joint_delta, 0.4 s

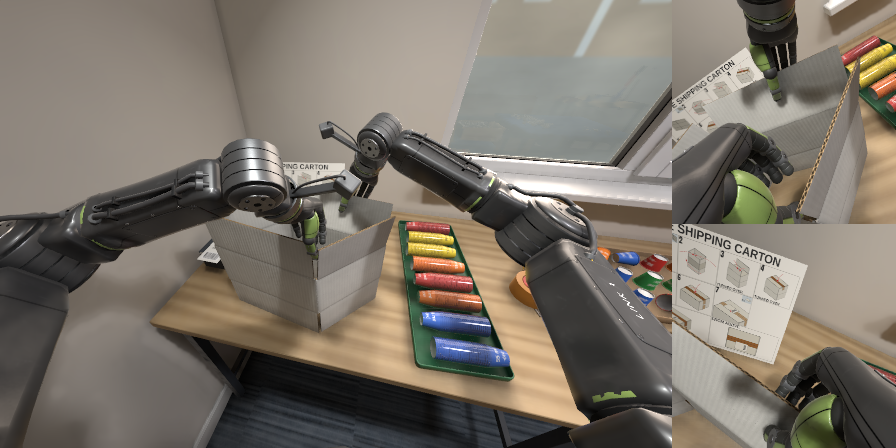R joints 90 24 -71 79 66 -85 75, 605 -68 294, -9 34 -93, 94 -28 -19, 27, tips 15 27 124, 21 68 125, 4 68 125, -13 69 121, -27 71 110. L joints 93 26 -70 116 68 -92 76, 435 4 310, -6 -13 -99, -98 21 3, 27, tips 15 -26 125, 21 -68 125, 4 -68 125, -13 -68 121, -27 -71 109. Torso joints 415. Base. Head -5 38. Camera 110 -7 617, 79 -6 -61, -8 -100 0

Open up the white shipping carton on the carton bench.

R494546505567492482534501t500499500i500499500m500499501r500500500l500500500 L444638557503555579376500t500500500i500500500m500500500r500500500l500500499 B500500500 E500500
